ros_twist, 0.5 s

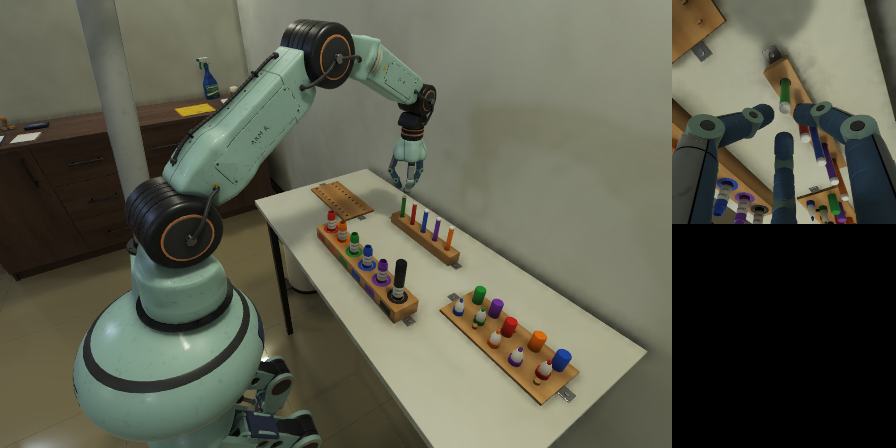R 583 139 142, -1 1 -100, 50 -87 -1, 21, tips 0 -18 147, 16 9 147, -16 9 147. Base. Camera -7 -508 609, 39 72 -58, 87 -49 -2

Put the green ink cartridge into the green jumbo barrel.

twist: {linear: {x: 0.000, y: 0.003, z: -0.012}, angular: {x: 0.00, y: 0.00, z: 0.00}}
gripper: {position: 0.021}
thumb: {thumb_x: 0.000, thumb_y: 0.000, thumb_z: 0.000}
index: {index_x: 0.000, index_y: 0.000, index_z: 0.000}
middle: {middle_x: 0.000, middle_y: 0.000, middle_z: 0.000}
cmd_vel: {linear: {x: 0.000, y: 0.000}, angular: {z: 0.000}}
